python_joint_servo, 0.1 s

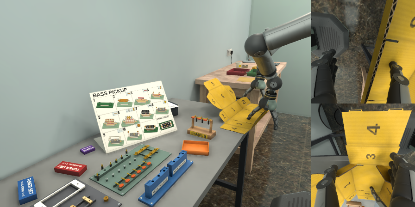R joints 75 44 -113 104 -45 -16 -36, 465 -160 56, 11 22 -97, -99 2 -11, 126, tips 0 -74 145, 23 72 147, 0 72 147, -23 72 147. L joints 71 14 -121 104 -59 -35 -2, 368 49 4, 15 0 -99, 99 1 15, 126, tips 0 76 145, 23 -74 147, 0 -74 147, -23 -74 147. Torso joints 861. Base. Camera 180 1351 516, 56 -77 -31, -81 -58 -4
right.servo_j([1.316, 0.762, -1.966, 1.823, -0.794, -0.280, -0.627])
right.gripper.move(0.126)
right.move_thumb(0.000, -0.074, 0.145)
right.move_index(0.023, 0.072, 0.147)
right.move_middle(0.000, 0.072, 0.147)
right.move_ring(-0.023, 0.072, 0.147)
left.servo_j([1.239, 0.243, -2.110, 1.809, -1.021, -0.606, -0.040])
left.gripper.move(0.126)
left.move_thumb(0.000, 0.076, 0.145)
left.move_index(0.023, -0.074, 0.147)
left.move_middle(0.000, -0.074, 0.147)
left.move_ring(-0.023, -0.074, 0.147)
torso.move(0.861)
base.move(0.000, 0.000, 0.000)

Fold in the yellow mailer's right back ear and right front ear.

right.servo_j([1.319, 0.685, -1.946, 1.774, -0.846, -0.207, -0.609])
right.move_ring(-0.023, 0.070, 0.147)
left.servo_j([1.225, 0.242, -2.106, 1.751, -1.012, -0.502, -0.097])
left.gripper.move(0.117)
left.move_thumb(0.000, 0.048, 0.152)
left.move_middle(0.000, -0.073, 0.147)
left.move_ring(-0.023, -0.073, 0.147)
torso.move(0.860)
